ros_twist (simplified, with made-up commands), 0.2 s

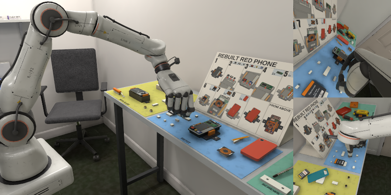R 591 -265 35, -1 -2 -100, -16 -99 2, 7, tips 25 46 154, 25 86 157, 9 63 94, -14 59 84, -31 58 76. Camera -74 -772 433, 64 68 -35, 72 -69 -2

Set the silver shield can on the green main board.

twist: {linear: {x: 0.074, y: -0.209, z: 0.043}, angular: {x: 0.01, y: 0.03, z: 0.00}}
gripper: {position: 0.000}
thumb: {thumb_x: 0.000, thumb_y: 0.000, thumb_z: 0.000}
index: {index_x: 0.000, index_y: 0.000, index_z: 0.000}
middle: {middle_x: 0.000, middle_y: 0.000, middle_z: 0.000}
ring: {ring_x: 0.000, ring_y: 0.000, ring_z: 0.000}
little: {little_x: 0.000, little_y: 0.000, little_z: 0.000}
